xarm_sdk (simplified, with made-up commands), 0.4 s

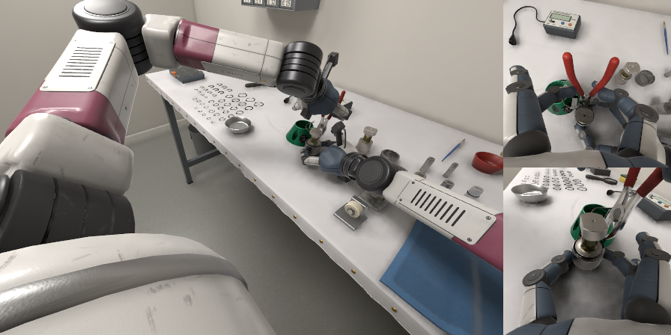R 670 355 19, 29 89 -35, 95 -23 20, 41, tips 0 -30 144, 23 78 145, 0 28 146, -23 78 145. L 708 366 121, 77 15 -62, 17 -99 -3, 30, tips 0 25 129, 23 -92 138, 0 -23 131, -23 -92 137. Camera 229 67 385, 45 60 -66, 80 -60 0
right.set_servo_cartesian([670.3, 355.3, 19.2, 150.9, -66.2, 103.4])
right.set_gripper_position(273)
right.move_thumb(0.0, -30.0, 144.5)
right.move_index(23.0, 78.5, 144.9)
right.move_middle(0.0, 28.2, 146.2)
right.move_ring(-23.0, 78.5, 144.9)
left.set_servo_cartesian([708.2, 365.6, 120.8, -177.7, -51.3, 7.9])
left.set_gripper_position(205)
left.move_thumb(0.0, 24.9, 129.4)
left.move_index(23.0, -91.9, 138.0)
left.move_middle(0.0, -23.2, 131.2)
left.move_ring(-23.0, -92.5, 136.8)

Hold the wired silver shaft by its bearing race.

right.set_servo_cartesian([670.4, 355.1, 19.7, 150.7, -66.1, 103.6])
right.set_gripper_position(174)
right.move_thumb(0.0, -7.3, 136.8)
right.move_index(23.0, 78.1, 145.1)
right.move_middle(0.0, -6.8, 131.4)
right.move_ring(-23.0, 78.1, 145.1)
left.set_servo_cartesian([707.9, 363.6, 119.4, -177.7, -51.3, 7.9])
left.set_gripper_position(103)
left.move_thumb(0.0, 22.3, 128.5)
left.move_index(23.0, -97.0, 133.8)
left.move_middle(0.0, -19.5, 129.8)
left.move_ring(-23.0, -92.1, 137.1)
